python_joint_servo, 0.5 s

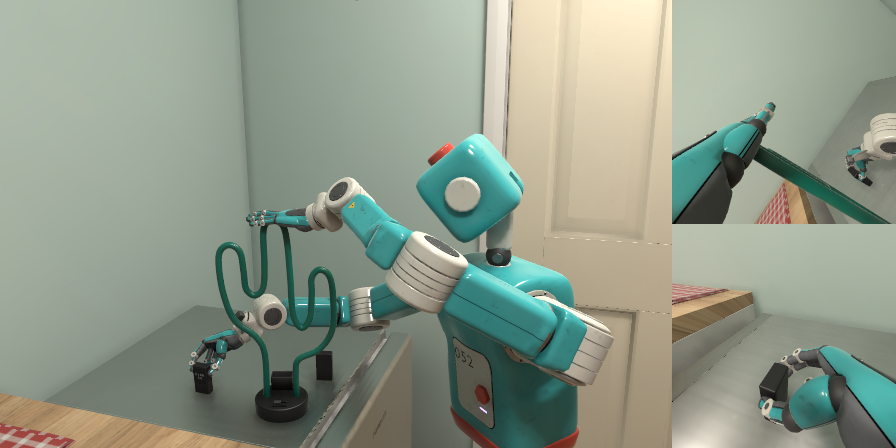R joints 15 58 3 86 58 -40 61, 427 -362 895, 58 50 -64, 65 -76 -1, 26, tips 10 14 81, 15 50 83, 4 51 82, -6 27 42, -14 26 38. L joints 126 -13 -77 74 71 -53 50, 303 -240 1148, 28 -39 -88, -50 72 -48, 21, tips 36 -68 49, 18 -96 63, 3 -103 65, -12 -97 63, -26 -80 57. Torso joints 317. Camera 627 693 1423, -40 -88 -24, -91 42 -2
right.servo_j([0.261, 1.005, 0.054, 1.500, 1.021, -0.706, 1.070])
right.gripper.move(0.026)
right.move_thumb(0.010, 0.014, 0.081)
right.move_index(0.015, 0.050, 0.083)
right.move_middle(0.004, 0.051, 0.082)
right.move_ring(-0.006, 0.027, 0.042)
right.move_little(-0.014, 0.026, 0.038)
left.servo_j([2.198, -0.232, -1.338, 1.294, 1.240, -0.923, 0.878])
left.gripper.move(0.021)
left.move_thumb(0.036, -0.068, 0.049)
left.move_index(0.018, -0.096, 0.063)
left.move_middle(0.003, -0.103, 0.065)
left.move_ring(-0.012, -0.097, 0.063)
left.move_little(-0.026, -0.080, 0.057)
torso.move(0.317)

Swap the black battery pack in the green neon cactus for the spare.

right.servo_j([0.289, 1.087, 0.057, 1.556, 1.048, -0.770, 1.141])
right.gripper.move(0.011)
right.move_thumb(0.012, 0.036, 0.075)
right.move_index(0.015, 0.036, 0.080)
right.move_middle(0.003, 0.039, 0.078)
right.move_ring(-0.006, 0.027, 0.039)
right.move_little(-0.014, 0.026, 0.036)
left.servo_j([2.195, -0.235, -1.341, 1.293, 1.241, -0.923, 0.881])
left.move_index(0.017, -0.095, 0.064)
left.move_middle(0.003, -0.101, 0.067)
left.move_ring(-0.011, -0.090, 0.070)
left.move_little(-0.027, -0.081, 0.057)
torso.move(0.316)
